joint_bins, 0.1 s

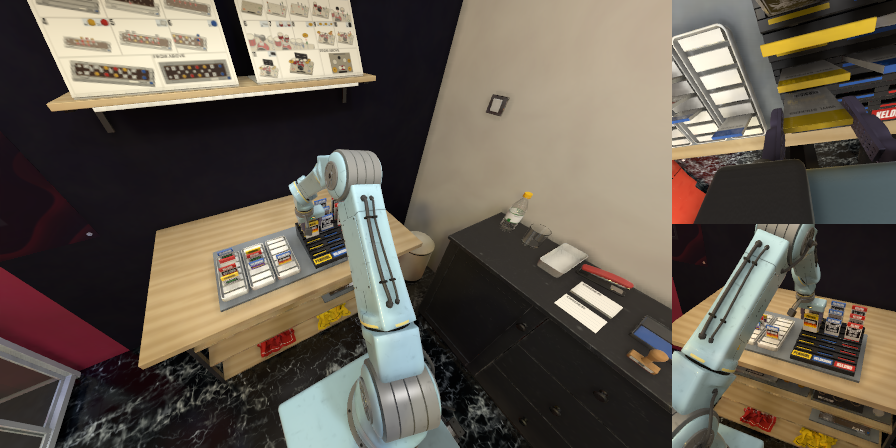R joints 15 46 17 87 -30 46 -4, 670 -51 140, 17 0 -99, 0 -100 0, 57. Torso joints 583. Base. Camera 15 146 739, 67 -35 -65, -46 -89 0

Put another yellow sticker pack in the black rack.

128 129 128 128 128 127 128 194 128 128 128 128
